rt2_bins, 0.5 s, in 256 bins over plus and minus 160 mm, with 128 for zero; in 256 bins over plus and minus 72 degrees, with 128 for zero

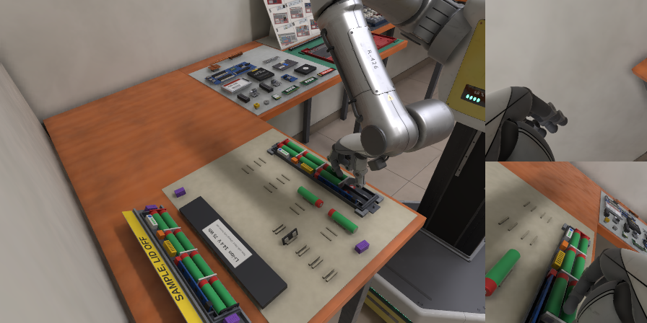R 475 -137 22, -1 -1 -100, -8 -100 1, 5, tips 17 36 122, 18 67 123, 7 48 78, -11 44 71. L 624 300 306, 0 0 -100, -100 0 0, 104, tips 9 10 133, 25 -112 135, 6 -113 135, -11 -113 131. Base. Camera 930 140 530, -41 -64 -65, -79 61 -10

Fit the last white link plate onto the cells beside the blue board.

0 132 125 152 129 128 139 222 127 124 128 128 130 127 128 127 129 128 128 128 128 128 128 128 128 128 0 128 128 128 128 128 128 128 128 128 128 128 128 128 128 128
